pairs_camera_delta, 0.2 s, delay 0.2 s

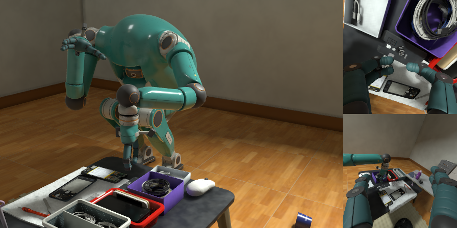R -323 -230 1373, 32 40 -86, -87 -22 -43, 126, tips 0 -75 146, 12 74 147, -12 74 147. L -133 170 1205, 0 96 28, -7 27 -96, 23, tips 0 21 130, 12 -20 131, -12 -19 130. Camera 610, 1 -95 -30

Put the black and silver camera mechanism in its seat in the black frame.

R: position x=+0 y=+0 z=+0 | L: position x=+2 y=+28 z=+7 rotation rx=+1.0 ry=-1.3 rz=-0.7 grip=+1 thumb thumb_x=+0 thumb_y=+0 thumb_z=+1 index index_x=+0 index_y=+1 index_z=+0 middle middle_x=+0 middle_y=+1 middle_z=+0
